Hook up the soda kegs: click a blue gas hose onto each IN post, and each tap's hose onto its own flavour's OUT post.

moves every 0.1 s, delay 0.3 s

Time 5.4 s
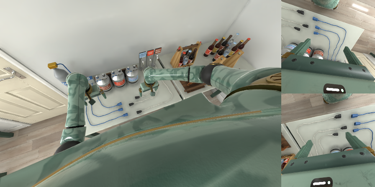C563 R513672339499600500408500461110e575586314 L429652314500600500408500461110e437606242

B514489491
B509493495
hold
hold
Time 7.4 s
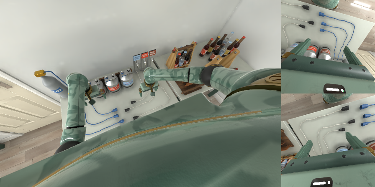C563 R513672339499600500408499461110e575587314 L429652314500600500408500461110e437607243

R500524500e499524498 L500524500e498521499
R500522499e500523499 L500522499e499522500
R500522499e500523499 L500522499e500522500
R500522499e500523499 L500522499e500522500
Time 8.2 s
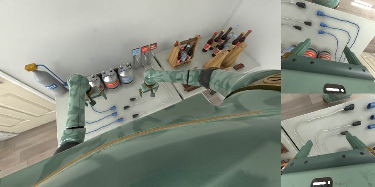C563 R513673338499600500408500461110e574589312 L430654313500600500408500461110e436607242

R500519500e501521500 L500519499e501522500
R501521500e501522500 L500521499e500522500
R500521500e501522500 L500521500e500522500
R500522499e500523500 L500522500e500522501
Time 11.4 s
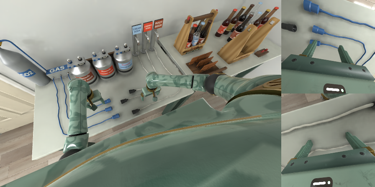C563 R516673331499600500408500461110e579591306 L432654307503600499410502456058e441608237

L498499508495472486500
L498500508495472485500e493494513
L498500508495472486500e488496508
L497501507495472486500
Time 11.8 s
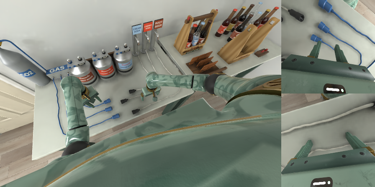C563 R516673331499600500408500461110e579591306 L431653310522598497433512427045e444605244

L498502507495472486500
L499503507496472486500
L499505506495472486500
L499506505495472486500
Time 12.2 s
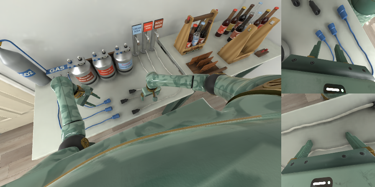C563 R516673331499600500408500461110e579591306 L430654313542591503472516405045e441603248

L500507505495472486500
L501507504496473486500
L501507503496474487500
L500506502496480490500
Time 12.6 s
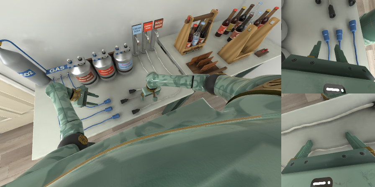C563 R516673331499600500408500461110e579591306 L430656316556581517515510402045e440603248

L500504501498488494500
L500502500499494498500
hold
L500500500500500500500
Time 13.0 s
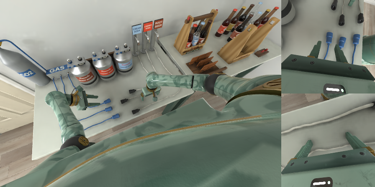C563 R516673331499600500408500461110e579591306 L430659317561573530544500410045e442604246

hold
hold
hold
L502503500
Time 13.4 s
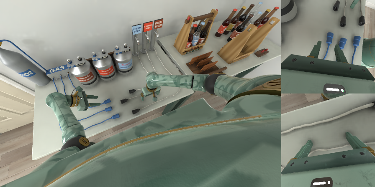C563 R516673331499600500408500461110e579591306 L430659317561573531546500411045e442605246

L505508500e497503494
L510514500500499500500e496504491
L513519501e498503493
L514520502
L512518503
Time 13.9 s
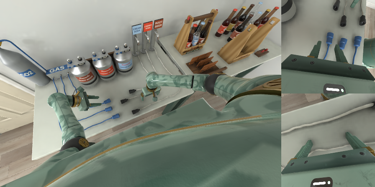C563 R516673331499600500408500461110e579591306 L432662317561573531546500411045e441605244

L509513503
L507510503
L505507502
L503504501
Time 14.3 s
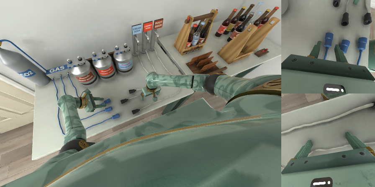C563 R516673331499600500408500461110e579591306 L438670318561573531546500411045e441605244

L502501501
L501501500500499500460
L501501500500499500460
L501501500500500500472
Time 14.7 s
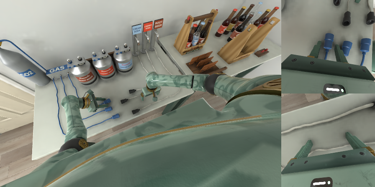C563 R516673331499600500408500461110e579591306 L439672319561573531546500411045e441605245

hold
hold
hold
hold
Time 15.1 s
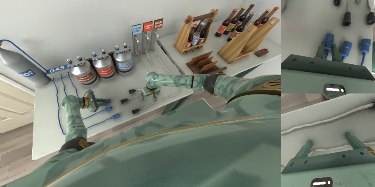C563 R516673331499600500408500461110e579591306 L439672319561573532546500411023e441605245

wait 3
R499498501498503501465 L500495500501502503500
R497496502496508502460 L499488500503505506500
R495492504493515503460 L497477501506510511500e504504490
R493489505490521504468 L495468503509515516500e502505488
R491487507488525505500 L493462504510518518500
R490487507487527506500 L491459505511519519500
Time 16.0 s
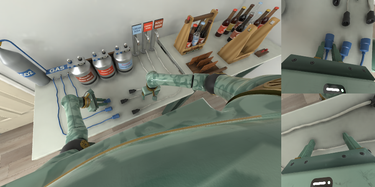C563 R515672332497600496405496468068e579590307 L439669319557576531542505409023e443606242

R490486507488527506500 L488459506511519520500
R490487506488526506500 L486460507511519520500
R490488506488526506500 L484462508511519520500
R489488506487526506500 L483463509510519520500
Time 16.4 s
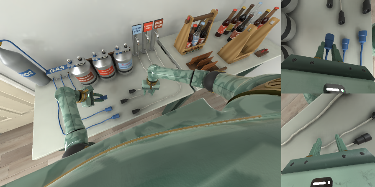C563 R512667335486597482401486506045e578589309 L435653321543585531513528405023e443607240

R489488506487526506500 L481464510510518520500
R488489506487527506500 L480465512511518519500
R487491506487527506500 L479466513511518519500
R486492507487527506500 L478466514511519520500
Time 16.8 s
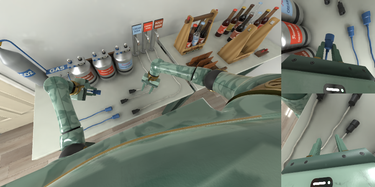C563 R507661338468591473413483546045e578589309 L429636325526590535477541412023e439606242

R485494507488526506500 L477468515511519520500
R486497507489525506500 L476469516511519520500
R487501505490523505500 L476471517511518520500
R489503505491519504500 L477474519512518519500
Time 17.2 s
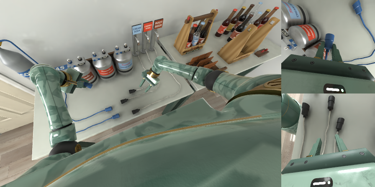C563 R501658340450582472439489578045e579590308 L420622330511589544443542430023e429604244

R493504503494513503500 L477476521512518519500
R496503502496509502500 L476478523511518520500
L477482525511518520500
L479485527511518519500
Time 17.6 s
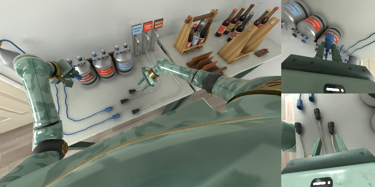C563 R496659343437575478466498594045e578592305 L410611338500582557416531455023e418600245

R500500499 L483489525510515516500
L487493520508511512500
L493496512505507508500
L497498506503504504500
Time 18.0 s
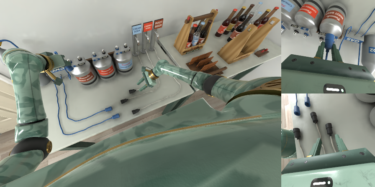C563 R496659343435573480471500596045e578593305 L401604349495572569402510483023e408595247

L500500502
hold
hold
hold
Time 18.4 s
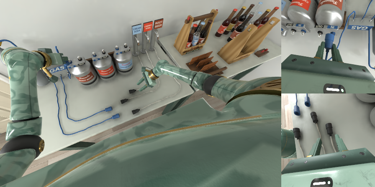C563 R496659343435573480471500596045e578593305 L398603354495567574400500492023e407593247

hold
hold
L501499499
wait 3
R497503500 L499499504
R493507500 L496499508
R488512500 L493500515501500501500
R484517499 L490500521
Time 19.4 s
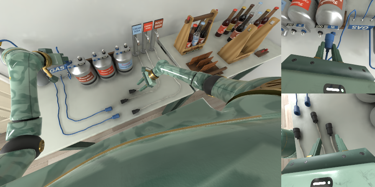C563 R496659343435573480471500596045e577593305 L398603354495567574400501492023e407593248

R482519498 L490501521
R484518498 L492501518
R488514498 L495504510
R492510498 L498506504
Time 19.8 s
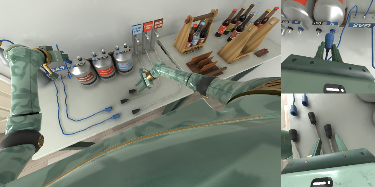C563 R490665343435573480471501596045e569596305 L395603362494566575400500493023e407589254

R495506498 L500510501
R497504499 L500511500
L500508499
L501506499
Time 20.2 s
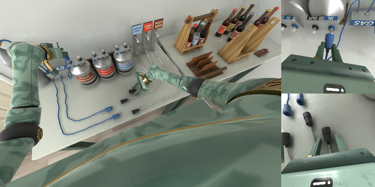C563 R485671342435573480471500596045e563597304 L393606366494566575400500492023e407587256

L501506499
hold
hold
R499502499500500500460 L501506499
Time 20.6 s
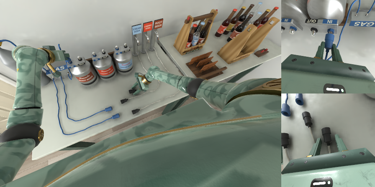C563 R485671342435573480471500596045e562597304 L393608366493565575400499492023e407588255

R499502499500500500460 L501510500498501499500
R499502499500500500460 L501514500
R499501498499500500490 L501517500497500499500
R499501499499500500490 L501521500
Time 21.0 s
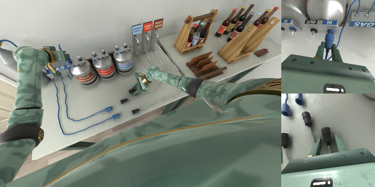C563 R485671343435573481471500596024e562597305 L393609366494565575400499493023e407588255

R499501501500500500490 L501523500
L501519500
L501517500
L501512500
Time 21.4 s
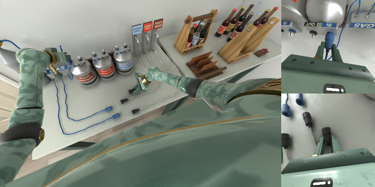C563 R484672343434573481471500596023e561597305 L392611367494565576400499492023e407588256

L501506500497500499500
L501502500498500499500
L501498500
hold
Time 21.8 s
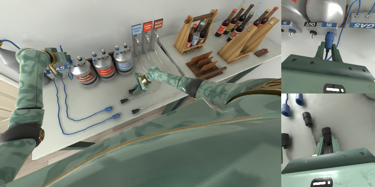C563 R485671342434573481471500596023e562597304 L393611366494565576400500492023e407588255

hold
L502497499
hold
hold
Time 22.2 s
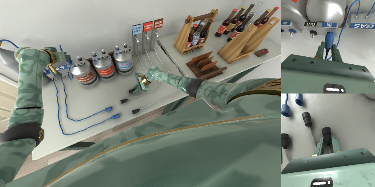C563 R485671342434573481471500596023e563597304 L393610366494566575400500492023e408588255

R501496500503497499500 L501498499500501500504
R501489501507494498500 L501499499500501499514
R500477503512490496500 L501499498500500499500
R500469504517486495500 L500501496499499499500
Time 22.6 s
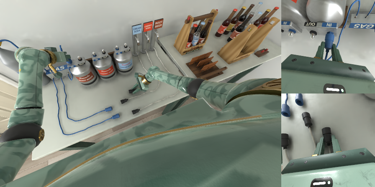C563 R485671342435574481470498595023e563597304 L393610366494566575400500492023e408588255

R500463507520483495500 L500500488497497496500
R501461509521481494500 L499499478495493493507
R501460511522481494500 L499500466492489488500
R500460513523481494500 L498503458489485484500
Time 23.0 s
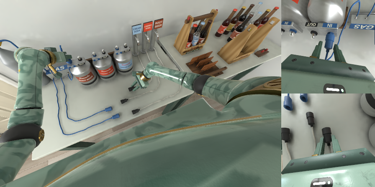C563 R485659344443581488452480585023e570593308 L393610364495568573400503491037e407589254

R500460515523481494500 L500507455487483481500
R500462517522481493500 L504512455486482480500
R500464519521482493500 L509516456486481479500
R499465520521482494500 L513519457486481479500
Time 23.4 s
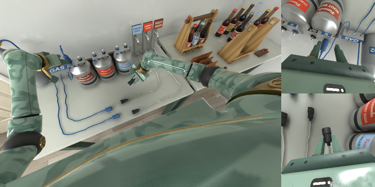C563 R485642350453588502429461558023e574585314 L392611348497578562407520469044e408594248

R498466522522481494500 L517522458485481479500
R498467523522481494500 L520524461485482479500
R498468525522482494500 L523526464485482479500
R498470527522482494500 L525527466485481479500
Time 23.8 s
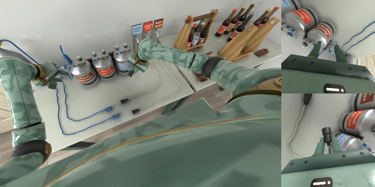C563 R485627358459589519414455523023e574579319 L397619330507589546428536441044e412599242

R496472527522482494500 L527528468486481479500
R495473529523482494500 L529530470486481478500e520512485
R494476531523481494500 L530532473485481478500
R493478532523481495500 L531532476485482479500
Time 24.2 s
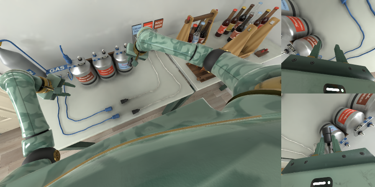C563 R484615369459584536409462485023e573574323 L407630315524592531460539417044e419605236

R492482533522481495500 L531533480486482480500
R491486531521483495500 L530533484487482480500
R490490527519485495500 L531535488487482480500e521505495
R491494522515488496500 L529533493487483482500
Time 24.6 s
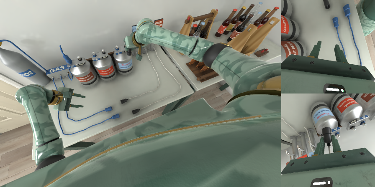C563 R481606383454574550415481451023e571570325 L420644305544587522495527404044e426609230

R494497514510492498500 L525528497489486485500
R497499507505496499500 L518521499493489489500
L510512500496493493500
R500499500501500500500 L505505500498497496500
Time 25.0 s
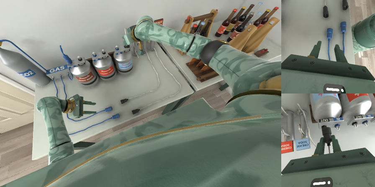C563 R477603393449565557425498434023e569569326 L432657302561577519523506403044e434610229

L501502501
hold
hold
L500499499
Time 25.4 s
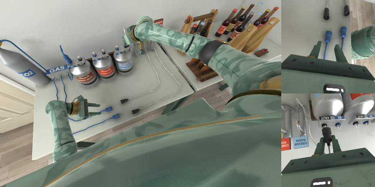C563 R477603393449564557426500433023e568569326 L435661302566573520530500405044e435610230

hold
hold
R498499504 L502503500
R495499509 L505506501
R492499515 L510511503500501500500
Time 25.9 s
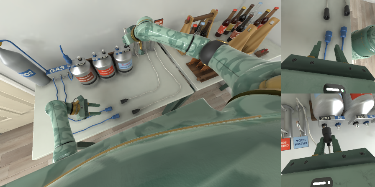C563 R477603393449564557426500433023e568569326 L435661302565573520530500405044e435610230

R491500517 L513515504
R493503514 L514517504500501500500
R496506507 L514516503
R499509502 L511512502
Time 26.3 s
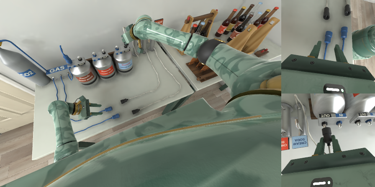C563 R474603398449564557426500433023e563568328 L438665303566573520529500404044e436610231

R500511500 L508509501500500501500
R500509500 L505506501
R500506500 L503504501
hold
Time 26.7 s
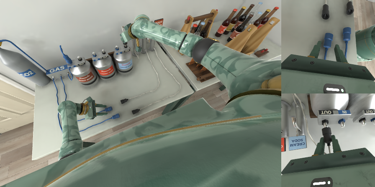C563 R473606401449564557426500433023e560569328 L443671304566573519528500404044e438610232

hold
hold
R500507500 L501501501500500500460
R500511500499500499500 L501501501500500500460
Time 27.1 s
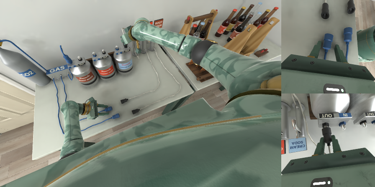C563 R473607401448563558426500433023e560570328 L444672305565573519528500404044e438610233

R500515500 L501501501500500500460
R500518500498500499500
R500522500497500498500
R500524501 L500501501
hold
